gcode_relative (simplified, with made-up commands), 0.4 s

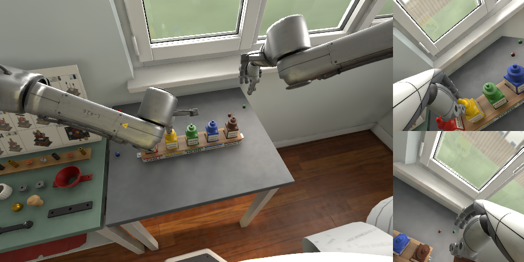R 597 -300 252, 0 0 -100, 99 -12 0, 41, tips 14 22 134, 26 79 135, 7 80 135, -11 43 71. L 571 -22 140, 0 0 -100, -100 0 0, 4, tips 16 -37 134, 17 -65 135, 7 -49 68, -11 -46 60. Base. Head -13 51. Camera 129 -19 656, 61 -14 -78, -23 -97 0

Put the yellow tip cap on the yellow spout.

T1 G91 G1 X0.0 Y0.0 Z0.0 A0.0 B0.0 C0.0 S41.3
T2 G91 G1 X0.0 Y0.0 Z0.0 A0.0 B0.0 C0.0 S8.7
T2 M100 (thumb) -0.2 3.4 0.2
T2 M100 (index) -0.1 -3.8 0.2
